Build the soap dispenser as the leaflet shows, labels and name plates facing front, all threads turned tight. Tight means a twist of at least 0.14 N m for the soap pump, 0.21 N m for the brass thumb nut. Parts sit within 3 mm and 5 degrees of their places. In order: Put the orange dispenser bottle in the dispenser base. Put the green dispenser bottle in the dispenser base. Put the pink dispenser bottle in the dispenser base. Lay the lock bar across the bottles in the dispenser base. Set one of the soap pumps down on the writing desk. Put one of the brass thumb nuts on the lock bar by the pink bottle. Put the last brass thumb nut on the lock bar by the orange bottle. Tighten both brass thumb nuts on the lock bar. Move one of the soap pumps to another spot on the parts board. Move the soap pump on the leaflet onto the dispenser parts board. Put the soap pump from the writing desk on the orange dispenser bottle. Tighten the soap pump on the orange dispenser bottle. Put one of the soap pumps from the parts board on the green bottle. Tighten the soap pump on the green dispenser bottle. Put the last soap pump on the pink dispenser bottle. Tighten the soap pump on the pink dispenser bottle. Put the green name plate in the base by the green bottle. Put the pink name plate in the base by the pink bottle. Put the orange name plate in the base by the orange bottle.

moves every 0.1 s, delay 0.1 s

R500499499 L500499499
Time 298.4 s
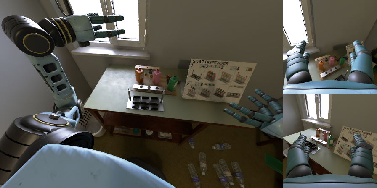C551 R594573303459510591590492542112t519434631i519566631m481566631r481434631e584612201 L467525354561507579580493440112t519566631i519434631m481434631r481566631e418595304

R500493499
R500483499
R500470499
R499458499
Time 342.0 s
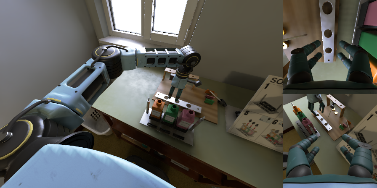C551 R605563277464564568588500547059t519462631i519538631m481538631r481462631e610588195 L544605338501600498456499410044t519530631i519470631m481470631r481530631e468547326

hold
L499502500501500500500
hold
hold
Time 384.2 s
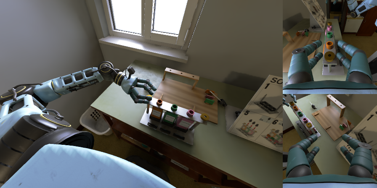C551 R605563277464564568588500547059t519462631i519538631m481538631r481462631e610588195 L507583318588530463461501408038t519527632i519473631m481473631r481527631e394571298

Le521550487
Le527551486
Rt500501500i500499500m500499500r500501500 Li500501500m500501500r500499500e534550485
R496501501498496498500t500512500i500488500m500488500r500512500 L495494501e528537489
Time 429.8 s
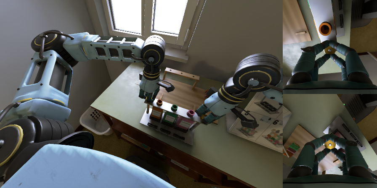C551 R562588295500600500404500472000t519495631i519505630m481507631r481497630e615539240 L507588318501600500435500424000t520504630i519494632m481497630r481506632e431536325

R499499499500561500500e499493500 L500499497500564501500e502504501
R499499500500550500500 L500499497500552500500
R500499499500491500500 L499499499500491500500
L499500499
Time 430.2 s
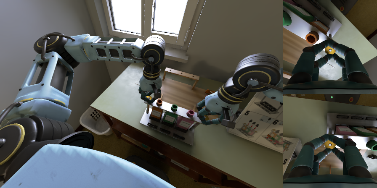C551 R562588295500600499406500535000t519492632i519503630m481510632r481499629e615537240 L507588319501600500402501481000t520500628i519492632m481502628r481509633e431538326

Rt499513495
hold
Rm500486494
Rt499508496i500490495m500490495r500508496 Lt499495498m500509496
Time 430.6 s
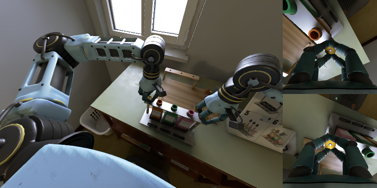C551 R562588295500600499400500510000t519495632i519506631m481508632r481497630e615538240 L507588319500600500410500457000t520503629i519494632m481499629r481506632e431538326

R499499499t500503499i500497499m500496499r500503499 L499499499t499502500i500506496m500501499r500494496
R499497499501501500500t500499500i500501500m500501500r500499500 L499497499t499515502i500491499m500485502r500510499
R499491499t500496500i500503500m500503500r500497500 L499491499t499522502i500480499m500475502r500520500
R499485499501496500500t500495500i500505500m500505500r500495500 L499484499500497500500t499522502i500479500m500474502r500522500
R500484499500476500500t499484499i500518500m500516499r500481500 L496485499500480500500t499514500i500483499m500480500
R501489499500454500500t499479499i500525499m500520499r500474499 L493491499500461500500t499505500i500493500m500492500r500507500
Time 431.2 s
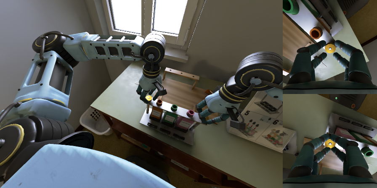C551 R562586295500600500400500509002t520491632i519509631m481512632r481493631e615537239 L507585319501600500410500456027t519523631i519479631m481480631r481521631e430537325

R502496499500439500500t499485499i500516500m500513499r500482500 L492496499500448500500m500498500
R502499499500434500500i500506499m500505499r500492500 L491499500500444500500t500499500m500501500e492493496
R502499499500432500500t500499500i500499500 L491499499500443500500
R502499499500432500500 L491500499500446500500
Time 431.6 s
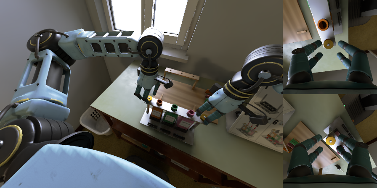C551 R563583295499600500415500447040t519473631i519529631m481528631r481472631e615539240 L504583319500600500447500415039t519528631i519472631m481472631r481528631e428535324

R502499498501432500500 L493503499500463500500r500499500
R502500499501432500500 L497507499500482500500
R502500499501432500500 L499510499
R502500499500432499500e500503501 L500511499
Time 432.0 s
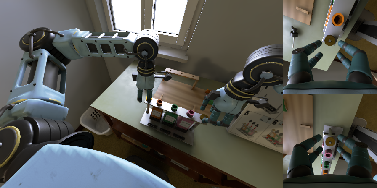C551 R564583295499600500484500401038t519472631i519527631m481527631r481473631e616541240 L502584319500600500494500400039t519527631i519472631m481472631r481527631e426534323

R502499499500432499500 L500509499500500500500
R501499499500432500500 L499505499
R502499499500432500500 L499502499
R502499498500432500500
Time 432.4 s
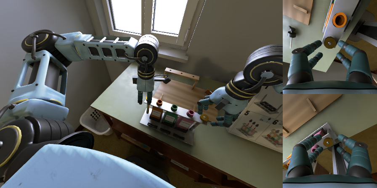C551 R564583295500600499564500423038t519472631i519527631m481527631r481473631e616543240 L502587319500600500495500400039t519527631i519472631m481472631r481527631e426536324

R502499498501432500500
R502500499500432500500e501503499
R502500499500432500500
R502499499500432500500
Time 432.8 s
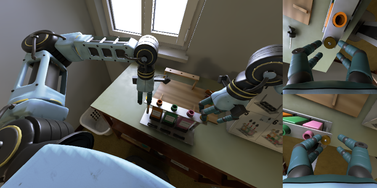C551 R565583295500600500600500497038t519472631i519527631m481527631r481473631e616545240 L502588319500600500495500400039t519527631i519472631m481472631r481527631e426536324

R502499499500432500500
R502499499500431500500
R502499499500431500500
R502500499500436500500e500503500
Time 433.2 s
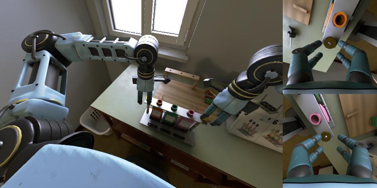C551 R566583295500600500568500573038t519472631i519527631m481527631r481473631e616546240 L502588319500600500495500400039t519527631i519472631m481472631r481527631e426536324

R501504499500456500500
R500507499500478500500
R499510499
R500511499
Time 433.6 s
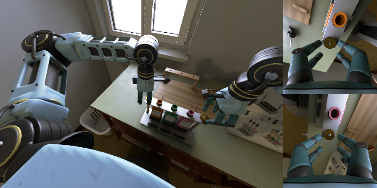C551 R567584294500600500515500599038t519472631i519527631m481527631r481473631e616548240 L502588319500600500495500400039t519527631i519472631m481472631r481527631e426536324

R500509499
R500505499
hold
hold
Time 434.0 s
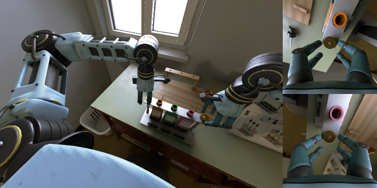C551 R567587294500600500513500599038t519472631i519527631m481527631r481473631e617549239 L502588319500600500495500400039t519527631i519472631m481472631r481527631e426536324

hold
R499500499t500512500i500488500m500489500r500511500 Lt500488500i500512500m500512500r500488500
R499500498500501500500r500512500 L500499499500501500500r500487500
R499500497500505500500t500511500i500489500m500489500r500511500 L501499500500506500500t500490500i500511500m500511500r500492500
R499499497500510500500t500504498i500494497m500495498r500506498 L501500501500512500500t500496498i500507497m500506498r500494497
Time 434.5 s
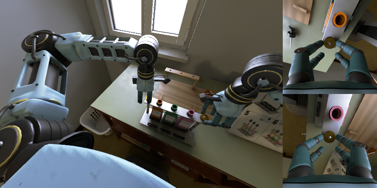C551 R567587294500600500514500599025t519479632i519520631m481520631r481480631e617549239 L502588319500600500495500400025t519520632i519479632m481480631r481519632e426536324

R499500497500514500500t500511494i500481491m500486493r500514493 L501500502500516500500t500489494i500519491m500514493r500485492
R499500497500515500500t500511494i500479490m500486493r500514493 L501500502500518500500t500483491i500528486m500521488r500477487
R499499497500515500500t500506497i500488495m500496498r500503498 L501499502500518500500t500482492i500528486m500519489r500480489
R499499497500515500500t500508497i500488495r500499500 L501499502500518500500t499478491i500530485m500515492r500485492
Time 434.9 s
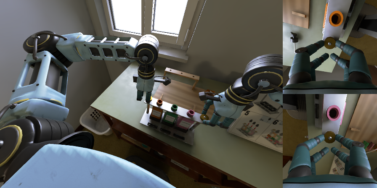C551 R566588293500600500528500596022t518481630i519519630m481508626r481493626e617549239 L502588319500600500478500402024t519520630i519480631m481493626r481506626e426536324

R499499496500515500500t501510497i500485494m500499500r500501499 L501499502500518500500t499479492m500514493r500486493e502497500
R499499496500515500500t501512496i500481493m500495498r500506498 L501499501501518500500
R498499497500516500500t501514495i500478491m500492496r500508496 L501499502501518500500
R498499497500515500500t501515494i500475489m500490495r500510495 L501499502500517500500
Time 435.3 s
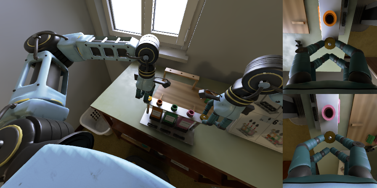C551 R566588293500600500545500589022t518481630i519519630m481507626r481493626e617549238 L503588320500600500457500410022t519519630i519481631m481494626r481505626e426536324

R499499497500511500500t501517493i500472487m500488494r500511494 L501499501500512500500
hold
hold
R500499499
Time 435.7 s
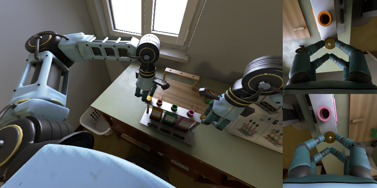C551 R566588292500600500556500583022t518481630i519519630m481506626r481494625e617549238 L503588321500600500443500417021t519519630i519481630m481494626r481505626e427537324

hold
L500499499500501500500
L500499500500506500500
L501499501500512500500
L501499501500515500500
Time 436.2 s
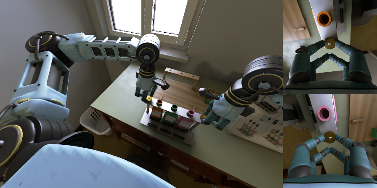C551 R566588292500600500556500583022t518481630i519519630m481506626r481494625e617549238 L503588321500600500440500420021t519519630i519481630m481494626r481505626e427537324

L502499501500516500500
L501499500500511499500
hold
Ri499472486 L500499499500502500500
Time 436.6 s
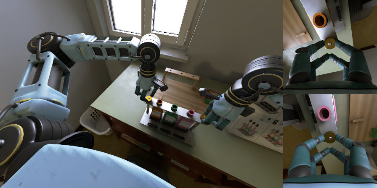C551 R566588292500600500556500583022t518481630i519519630m481506626r481494625e617549238 L503588322500600500429500430021t519519630i519481630m481494626r481505626e427537325

hold
Ri499472486
Rt501513496i499478491m500492496r500508496 Lt499485494i501523490m500511494r500489494
Rt500504499i500492498m500497499r500503499 Lt500495498i500508497m500504498r500496498
Rt500499500i500501500m500501500r500499500 Lt500501500i500499500m500499500r500501500
Rt500497500i500503500m500503500r500497500 Lt500503500i500497500m500497500r500503500
Rt500495500i500505500m500505500r500495500 Lt500505500i500495500m500495500r500505500
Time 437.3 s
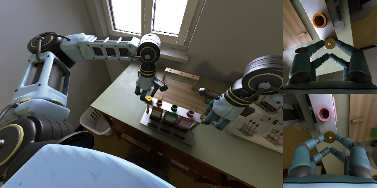C551 R566588292500600500557500582025t517479630i519520631m481507626r481494626e617549238 L503588322500600500428500430024t520520630i519480631m481493626r481505626e428537325

Rt501494500i500506500m500512503r500488503 Lt499507500i500494500m500488503r500514503
Ri500504500m500514504r500486504 Lt499504501m500486504r500515504
Rt501499501i500502500m500513504r500487504 Li500498501m500488504r500514504
Rm500509502r500491502 Lm500492502
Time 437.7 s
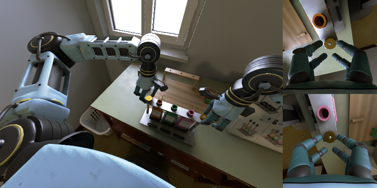C551 R566588292500600500557500582036t518473630i519526631m481516628r481484628e617549238 L503588322500600500428500431036t519526630i519474631m481483629r481516628e428537325

Rm500505501r500495501 Lm500495501r500505501
Rm500503501r500497501 Lr500503501
Rr500498501
hold
Lr500501500
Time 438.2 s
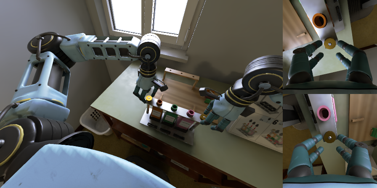C551 R566588292500600500557500582036t519474631i519526631m481526631r481474631e617549238 L503588322500600500428500431036t519526631i519474632m481475631r481526631e428537325

R499498499 L500498499
R499490499 L500490499
R500480499e499488501 L500480499
R500470499e498479501 L499470499
R499465499e497474501 L499465499
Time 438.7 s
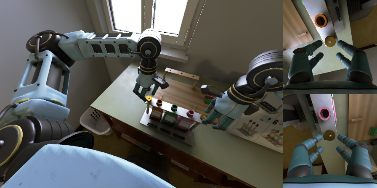C551 R566583292500600500557500582036t519474631i519526631m481526631r481474631e617547238 L504583322500600500428500431036t519526631i519474632m481475631r481526631e428536324

R499468499e497474499 L499468499
R499474499e497477498 L500475499
R500485499e498485498 L500485499
R500493499
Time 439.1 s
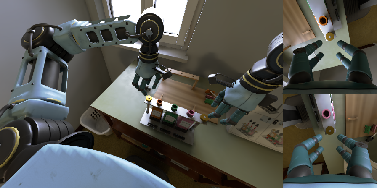C551 R566573292500600500557500582036t519474631i519526631m481526631r481474631e616538238 L504573322500600500428500431036t519526631i519474632m481475631r481526631e429532324

hold
hold
R499499499
R499494499e500496501 L499495499e500495500
R499488499e500489501 L499488499e500488500
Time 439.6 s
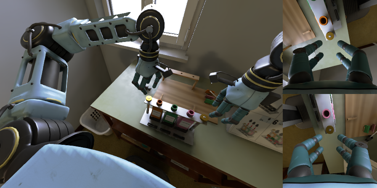C551 R566572292500600500557500582036t519474631i519526631m481526631r481474631e615536238 L504572322500600500428500431036t519526631i519474632m481475631r481526631e429531324

R500483499e500484500 L500482499e500482500
R500484499e500485500 L500484499e500484500
Re500490500 L500490499
hold
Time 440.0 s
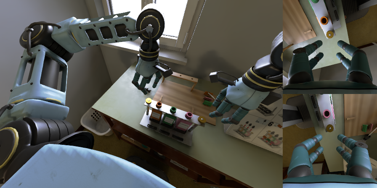C551 R566572292500600500557500582036t519474631i519526631m481526631r481474631e615537238 L504572322500600500428500431036t519526631i519474632m481475631r481526631e429531324

hold
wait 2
B500500499
B499501495
B498502488
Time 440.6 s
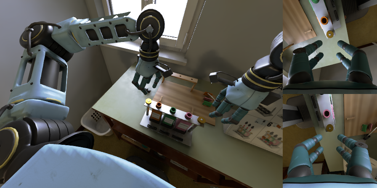C551 R566572292500600500557500582036t519474631i519526631m481526631r481474631e616536238 L504572322500600500428500431036t519526631i519474632m481475631r481526631e429531323

B497504479
B496506470
B495507462
B494508455
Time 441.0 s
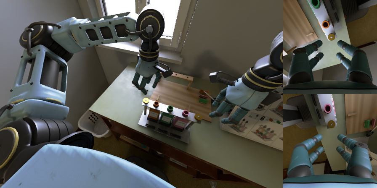C551 R566572292500600500557500582036t519474631i519526631m481526631r481474631e615536238 L503572322500600500428500431036t519526631i519474632m481475631r481526631e429531323

B494509448
B493511441
B492512435
B491513430
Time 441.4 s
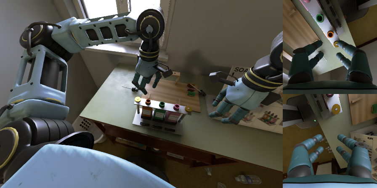C551 R566572292500600500557500582036t519474631i519526631m481526631r481474631e615536238 L504572322500600500428500431036t519526631i519474632m481475631r481526631e429531323

B491514426
B490515423
B490515420
B490515418
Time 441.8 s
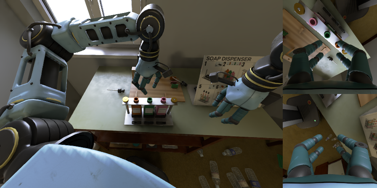C551 R566572292500600500557500582036t519474631i519526631m481526631r481474631e615536238 L504572322500600500428500431036t519526631i519474632m481475631r481526631e429531323

B490515417
B490515417
B490515418
B490515421
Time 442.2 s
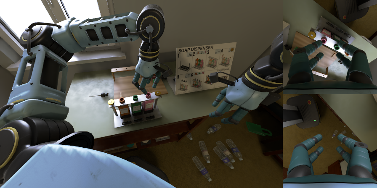C551 R566572292500600500557500582036t519474631i519526631m481526631r481474631e615536238 L504572322500600500428500431036t519526631i519474632m481475631r481526631e429531323

B490515424
B491514427
B491513431
B492512436
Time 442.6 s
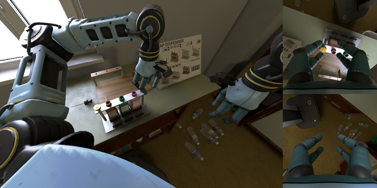C551 R566572292500600500557500582036t519474631i519526631m481526631r481474631e616536238 L504572322500600500428500431036t519526631i519474632m481475631r481526631e429531324

B493510442
B494509449
B494508456
B495507463
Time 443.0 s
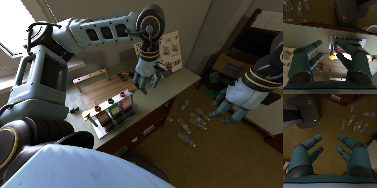C551 R566572292500600500557500582036t519474631i519526631m481526631r481474631e615536238 L504572322500600500428500431036t519526631i519474632m481475631r481526631e429531324

B496505472
B497504480
B499502489
hold
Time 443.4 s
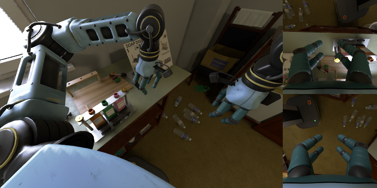C551 R566572292500600500557500582036t519474631i519526631m481526631r481474631e616536238 L504572322500600500428500431036t519526631i519474632m481475631r481526631e429531324

hold
hold
hold
L494504507499496498500t500503500i500497499m500496500r500503500
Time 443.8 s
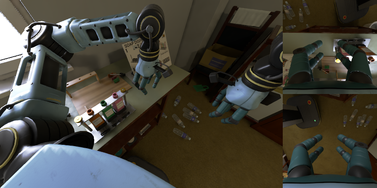C551 R566572292500600500557500582036t519474631i519526631m481526631r481474631e615536238 L504572322500600500428500431036t519526631i519474632m481475631r481526631e429531323

L489509518497491497500t500505500i500495499m500495500r500505500
L481515530495485495500t500504500m500495500
L476518539493481493500i500497500
L472521544492477492500
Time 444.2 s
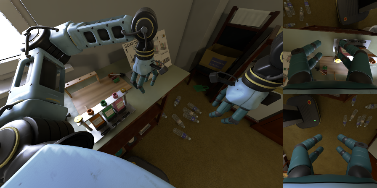C551 R566572292500600500557500582036t519474631i519526631m481526631r481474631e615536238 L500575327503600497435500424044t519530631i519470631m481471631r481530631e424534323

L470523547492476492500
L470524548493475492500
L470524549493475491500
L469524549494475490500
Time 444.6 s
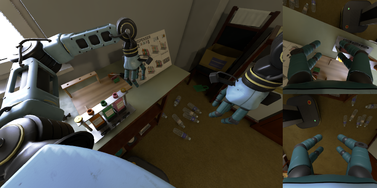C551 R566572292500600500557500582036t519474631i519526631m481526631r481474631e616536238 L490583344516598489459496409045t519531631i519469631m481469631r481531631e413542319

L469524549495475489500
L469524549497475489500e485510490
L470524548498474488500e488508492
L470524548499474488500
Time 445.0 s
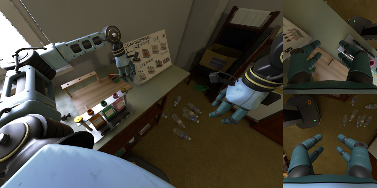C551 R566572292500600500557500582036t519474631i519526631m481526631r481474631e616536238 L480592361532594489488492401045t519531631i519469631m481469631r481531631e407547315

L470524548500475488500
L470524548501475488500
L471524548502475488500
L471524547503474488500
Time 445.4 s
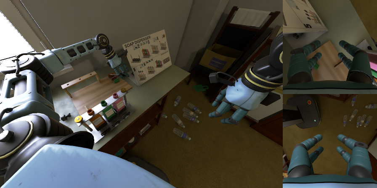C551 R566572292500600500557500582036t519474631i519526631m481526631r481474631e616536238 L469601379548588499518489402045t519531631i519469631m481469631r481531631e404550313

L471524547504474488500
L473522544504476489500
L476520540504478490500
L482516532504482492500
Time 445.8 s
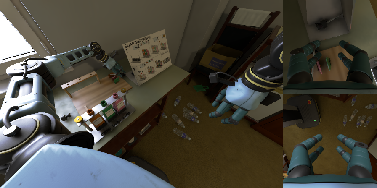C551 R566572292500600500557500582036t519474631i519526631m481526631r481474631e616536238 L458610396557580518545487412045t519531631i519469631m481469631r481531631e405555314

L487512523503487495500
L494505513502492497500
L498501505
hold
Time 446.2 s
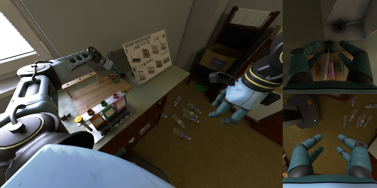C551 R566572292500600500557500582036t519474631i519526631m481526631r481474631e616536238 L452615406559575530559485420045t519531631i519469631m481469631r481531631e408558315

hold
hold
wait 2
L502498499
hold
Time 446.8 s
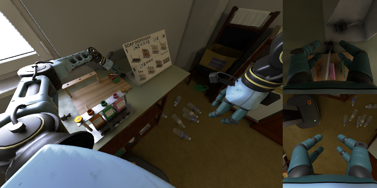C551 R566572292500600500557500582036t519474631i519526631m481526631r481474631e616536238 L452615407559574531560486421045t519531631i519469631m481469631r481531631e407558315

hold
L502499498
L501499498
hold
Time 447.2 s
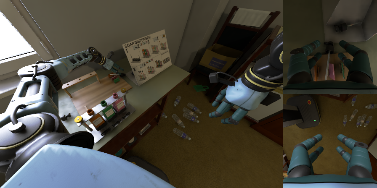C551 R566572292500600500557500582036t519474631i519526631m481526631r481474631e616536238 L453615407559574531560486421045t519531631i519469631m481469631r481531631e408558315

L501500499
L504505501
L508511502500501500500
L510515503
L510515503
